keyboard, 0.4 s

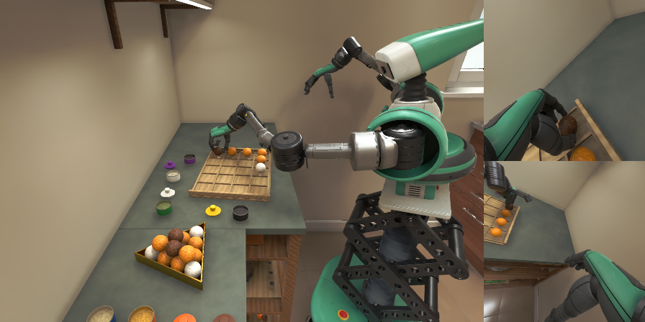R 343 293 1175, 0 100 0, -84 0 54, 96, tips 15 -12 123, 21 106 124, 4 106 125, -13 107 122, -28 104 102. L -109 503 1050, -13 99 4, 97 13 -22, 22, tips 15 -20 124, 15 -71 126, 6 -44 74, -10 -40 66, -22 -39 60. Camera 544, 0 47 88, 100 1 0

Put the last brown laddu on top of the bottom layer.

L> r6 x17 thumb 0 -3 -1 index 0 2 -1 middle 1 0 -3 ring 0 0 -3 little 1 0 -3
